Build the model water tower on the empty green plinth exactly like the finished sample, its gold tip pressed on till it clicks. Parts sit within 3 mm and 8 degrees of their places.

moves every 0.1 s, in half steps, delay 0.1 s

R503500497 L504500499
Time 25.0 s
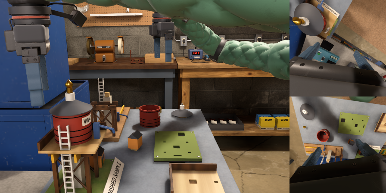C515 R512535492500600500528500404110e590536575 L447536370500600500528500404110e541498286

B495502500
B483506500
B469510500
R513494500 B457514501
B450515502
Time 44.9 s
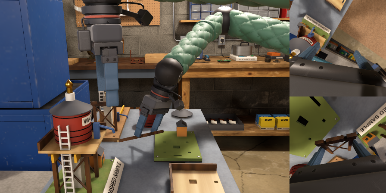C515 R498588452471595491439474425089e589502554 L479537369500600500528500404110e573498285

R548450489454536466500
R547454488452538464500
R547470488451538463500
R547480488450536464500
R545488489451536465500
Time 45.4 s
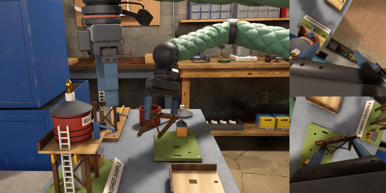C515 R510578449492589455411474463089e602517564 L479537369500600500528500404110e573498284

R545490489452538464500
R542498489454536466500
R538510490456534469500
R531518493463528474500
R523520494475518482500
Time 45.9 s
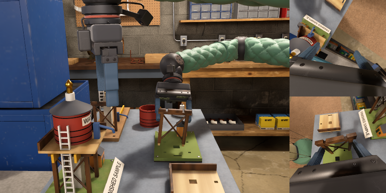C515 R520579447496566425400495501089e617536572 L479537369500600500528500404110e573498284

R512514495488508492500
R506504498
R504500499500500500500
hold
hold
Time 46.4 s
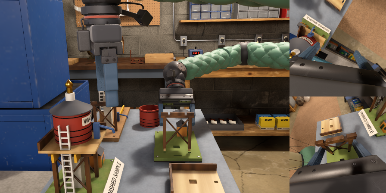C515 R521581446496561421400500505089e619539573 L479537369500600500528500404110e573498284

hold
R503506500
R503514500
R503520500
R504518499
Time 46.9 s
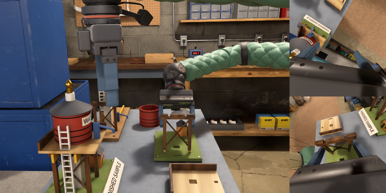C515 R521583447496561421400500505089e619539573 L479537369500600500528500404110e573498284

R504512499
hold
hold
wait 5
R503502497500500500521
hold
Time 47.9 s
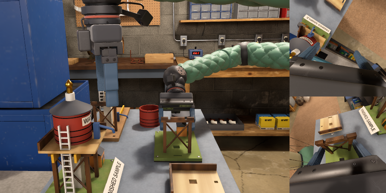C515 R521585446496561421400500505094e619539573 L479537369500600500528500404110e573498284

R504500499
hold
hold
hold
hold
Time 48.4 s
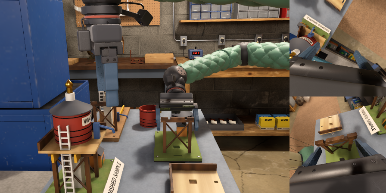C515 R521585446496561421400500505110e619540573 L479537369500600500528500404110e573498284

hold
R504496505
R505490512
R504488515
R503488513
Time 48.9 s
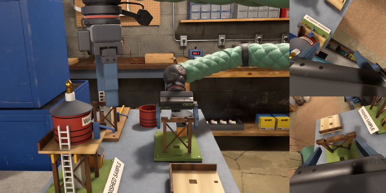C515 R522583449496561421400500505110e621542573 L479537369500600500528500404110e573498284

hold
hold
hold
hold
R504496499
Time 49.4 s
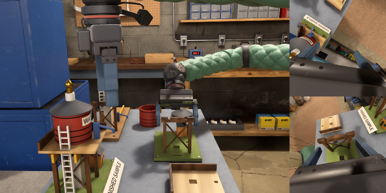C515 R521582449496561421400500505110e622543573 L479537369500600500528500404110e573498284

R503476500
R497454503503496503500
R479436515509484508500
R459432529517468514460
R437446544524456519460e416394468
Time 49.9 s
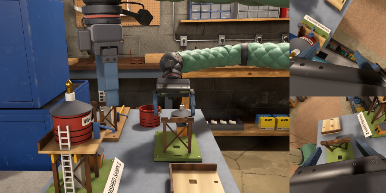C515 R517570453501566425400494493110e616535572 L479537369500600500528500404110e573498284

R424464552527448524460
R418474557529444526460
R417472560530442527460
R417474560530442527460
R416474561531442529500
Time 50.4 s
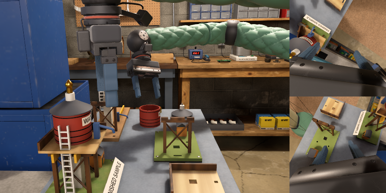C515 R494561469516585450421481442045e596509560 L479537369500600500528500404110e573498284

R413476561531444529500e424432433
R413476561530444527500e430442433
R411476562530442527500e433450434
R411478562531444529500e438458437
R410492561531446529500e445470442
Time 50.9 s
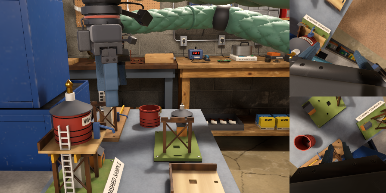C515 R469555486511598483468488406030e581495545 L479537369500600500528500404110e573497284

R418514554529450526500
R444556539520464518500
R475590520510482510500
R493594511
R500576503
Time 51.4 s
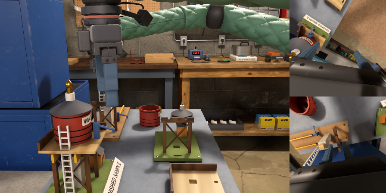C515 R456569494501600499495499400030e574496540 L479537369500600500528500404110e573498284

R504556499501500502500
R503534497
R503514497
R504504499
hold
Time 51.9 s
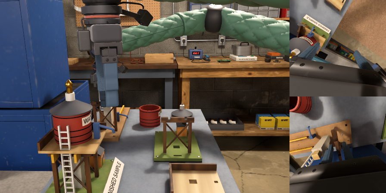C515 R456578494500600500495500400030e573498540 L479537369500600500528500404110e573497284

hold
R502500499500500500470
hold
hold
R504498499
hold
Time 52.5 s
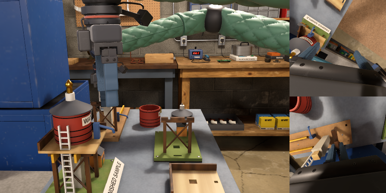C515 R456578494500600500495500400009e573498540 L479537369500600500528500404110e573498284

hold
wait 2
R504474499
R510452497
R537446485e508496506
R568458473
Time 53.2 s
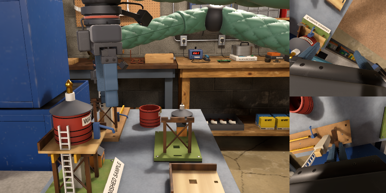C515 R458572493500600500495500400009e576497542 L479537369500600500528500404110e573497284

R589480463
R599496457
R604506456
R602508457
R604510456
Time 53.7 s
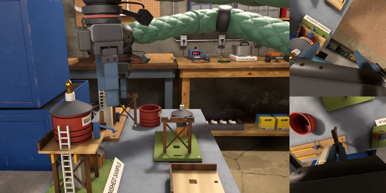C515 R482568483499600500495500400009e590501554 L479537369500600500528500404110e573498284

R604510456e526530525
R604508456
R604510456
R601510456
R598514458
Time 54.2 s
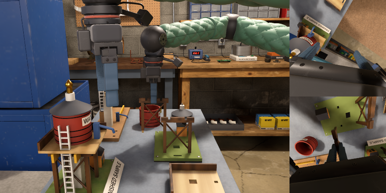C515 R509571472499600500495500400009e599510562 L479537369500600500528500404110e573498284

R576516469
R552518478
R522512489
hold
hold
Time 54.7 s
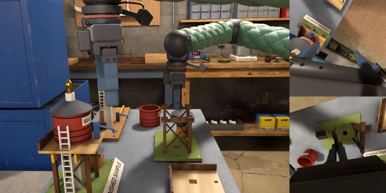C515 R523574466500600500495500400009e602513564 L479537369500600500528500404110e573498284

hold
R504506499
R502514499
R502518499
R502518499
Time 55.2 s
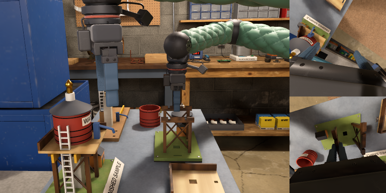C515 R522576466500600500495500400009e602513564 L479537369500600500528500404110e573498284

R504512499
hold
hold
hold
R502500499500500500517
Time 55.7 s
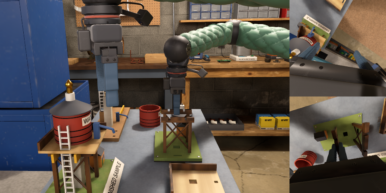C515 R523578466500600500495500400009e602513564 L479537369500600500528500404110e573498284

hold
hold
hold
hold
hold
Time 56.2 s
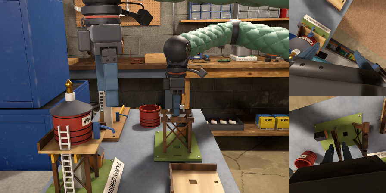C515 R522578466500600500495500400026e602513564 L479537369500600500528500404110e573498284

hold
hold
R504500499500500500486
hold
hold
